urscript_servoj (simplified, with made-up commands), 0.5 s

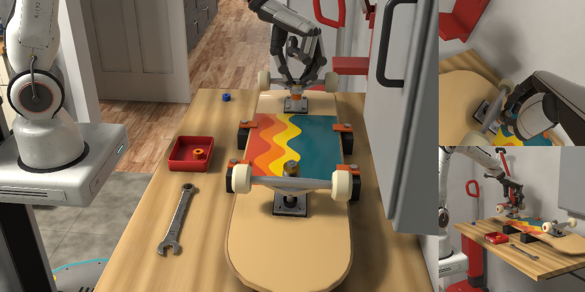R joints -26 9 105 -52 46 34, 643 191 140, 5 -20 -98, 100 4 4, 16, tips 21 48 176, 33 84 177, 8 86 178, -13 61 80, -32 60 72. Torso joints 492. Base. Camera 647 -902 573, -16 85 -50, 99 16 -4
servoj([-0.4596, 0.1629, 1.8240, -0.9085, 0.7974, 0.6000])
rq_move(226)
set_thumb([0.021, 0.048, 0.176])
set_index([0.033, 0.084, 0.177])
set_middle([0.008, 0.086, 0.178])
set_ring([-0.013, 0.061, 0.080])
set_little([-0.032, 0.060, 0.072])
set_torso([0.492])
set_base([0.000, 0.000, 0.0000])

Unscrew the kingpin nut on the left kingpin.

servoj([-0.6153, 0.3890, 1.5796, -1.3440, 1.5066, 1.1839])
rq_move(228)
set_thumb([0.020, 0.049, 0.176])
set_index([0.034, 0.083, 0.176])
set_ring([-0.014, 0.061, 0.080])
set_little([-0.031, 0.060, 0.072])
set_base([0.000, 0.000, 0.0001])
